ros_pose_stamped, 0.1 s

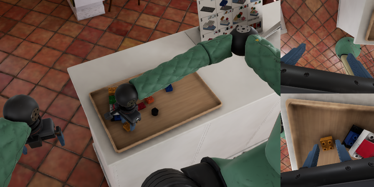R 529 252 36, 0 0 -100, 87 50 0, 43. L 406 559 230, 0 0 -100, 0 -100 0, 110. Base. Camera -48 360 1033, 58 -16 -80, -26 -97 1
right_pose: {position: {x: 0.5289, y: 0.2517, z: 0.0363}, orientation: {x: -0.502, y: -0.865, z: 0.000, w: 0.002}}
right_gripper: {position: 0.0434}
left_pose: {position: {x: 0.4057, y: 0.5593, z: 0.2303}, orientation: {x: 1.000, y: 0.000, z: -0.001, w: 0.000}}
left_gripper: {position: 0.1100}
base: {forward: 0.0000, left: 0.0000, turn_left: 0.000}

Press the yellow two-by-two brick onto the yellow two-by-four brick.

right_pose: {position: {x: 0.5289, y: 0.2519, z: 0.0280}, orientation: {x: -0.502, y: -0.865, z: 0.000, w: 0.002}}
left_pose: {position: {x: 0.4055, y: 0.5593, z: 0.2304}, orientation: {x: 1.000, y: 0.000, z: -0.002, w: 0.001}}
